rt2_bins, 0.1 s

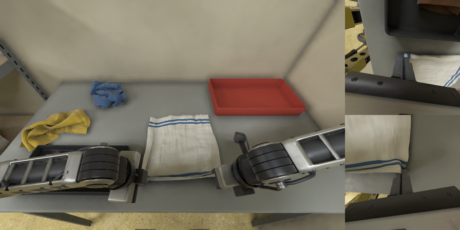R 259 -148 24, 15 14 -98, 17 -98 -12, 2. L 260 92 24, 17 -18 -97, 98 -8 19, 2. Base. Head 0 49. Camera 118 0 487, 66 0 -75, 0 -100 0

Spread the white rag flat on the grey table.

0 125 128 127 127 133 129 255 126 129 128 130 131 128 255 128 128 128 128 128
